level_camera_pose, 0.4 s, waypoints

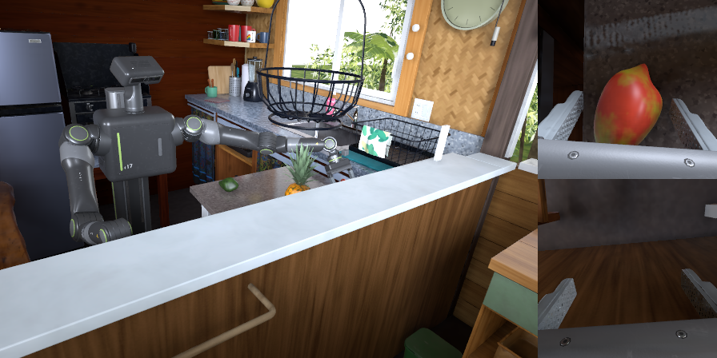R -387 747 847, 0 100 0, 81 0 58, 110. L 392 641 1494, 39 81 -43, -88 19 -44, 90. Camera 1527, 2 39 92, 100 -6 0
R403687462500600500581500558110 L598660623539581457412519456090

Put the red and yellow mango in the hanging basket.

L598662623539581457412519456084
